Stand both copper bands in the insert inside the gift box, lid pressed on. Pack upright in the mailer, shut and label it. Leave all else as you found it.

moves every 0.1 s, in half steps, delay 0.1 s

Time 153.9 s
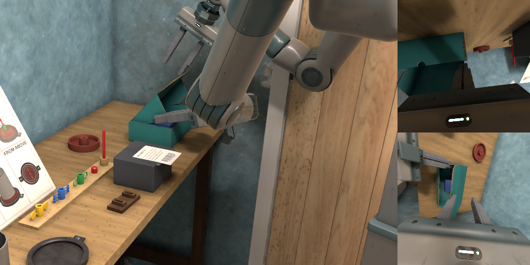C522 R486586599454587515417451527047e586570565 L476618576409529530469501405002e514569480

R509556494495500489500
R501558498497500490500
R492552501
R486546502500502500493
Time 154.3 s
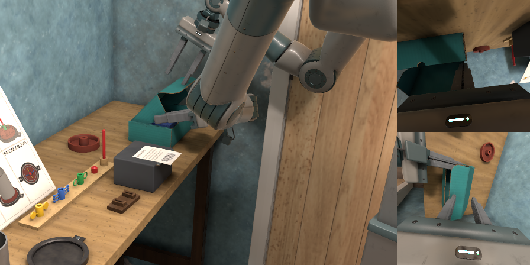C522 R488594598459590513414457528048e587571565 L476618576409529530469501405002e514569480

R486538502502502504500
R484532501503500507491
R484530501503500510500
R484528501503500510491
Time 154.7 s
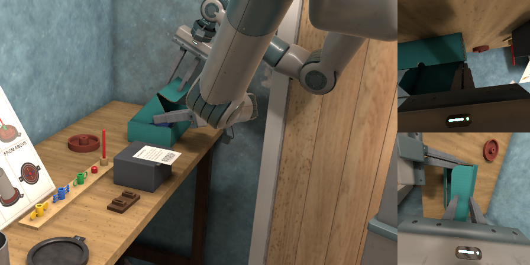C522 R486600599459590514414457528034e588572563 L475618576409530528470500405002e514568480

R482526502503502510500
R480526503503502510491
R476522505501502508500
R478520504501500508491
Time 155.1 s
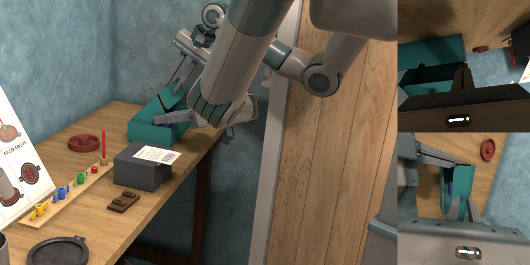C522 R484602600454587516417451526022e589573562 L475619576409530528470500405002e514568480

R483516503
R490514500500502503494
hold
R498510499498502499494
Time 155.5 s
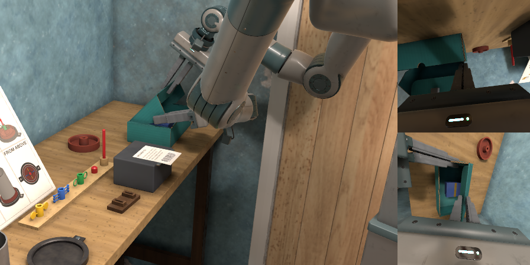C522 R481603600450585516419447525011e590573561 L475618576409530528470500404002e514568480

hold
R502512497497500498505
hold
hold
hold
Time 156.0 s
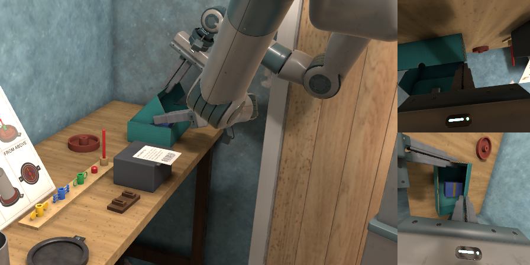C522 R480603601449585517419447525006e590574561 L475618576409530528470500404002e514568480

R501498498500500500500 L501498498500500500500
hold
hold
hold
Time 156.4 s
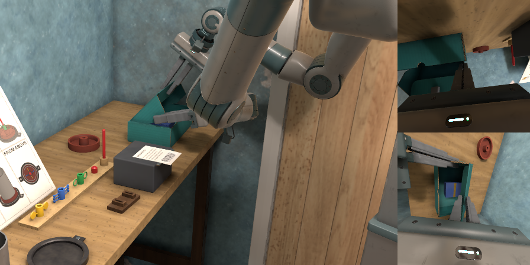C522 R481604601449585517419447525012e590574560 L475618576409530528470500404002e514568481

hold
R496498495498502499500
R496502495497502498500
R496504495
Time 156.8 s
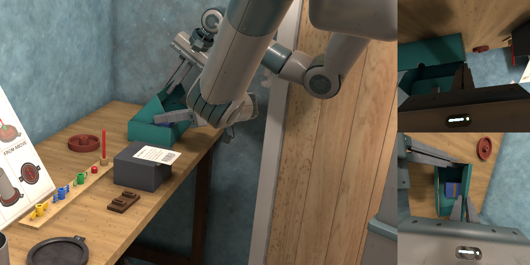C522 R481603601450585517419447525013e590574560 L475618576409530528470500404002e514568480

R496504495498502499500
hold
hold
hold
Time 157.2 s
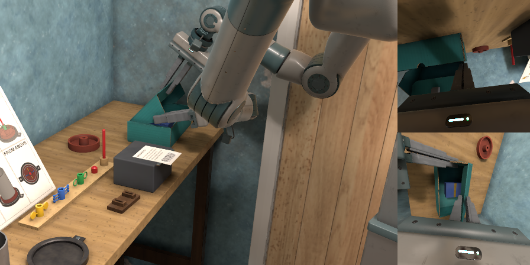C522 R480604601451585517419448526012e589573560 L475618576409530528471499404002e515568481

L502500497503502500511
hold
R499502494
L498498496500500500500
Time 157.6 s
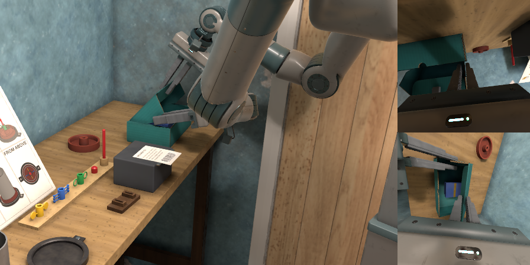C522 R480604601451585517419448526013e588573560 L476618576409530528470500404013e515568480

L502496497
L524486490
L550476482500502497500
L567476472501510488500
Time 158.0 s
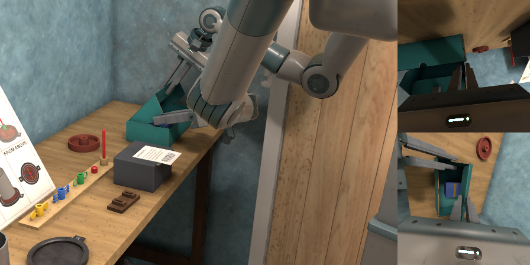C522 R480604600450585517419448526013e588573560 L476618576409530528470500404013e515569480

L567482465500518476500
L553492464500526466500e450526415
L537500465501530461496e437520413
L524510460500528458500e431514411
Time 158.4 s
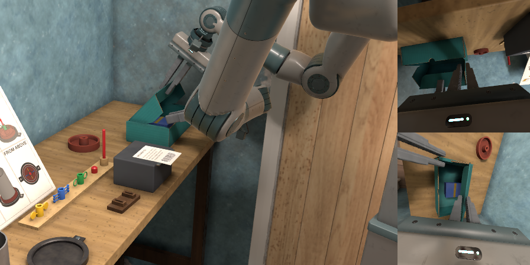C522 R480604600450585516419448526013e588573560 L486615572415539535463503407013e512573470

L511518447496522458497
L493526421492506460500
L473532397487490463500e461508420
L457534395482478467500e472504440
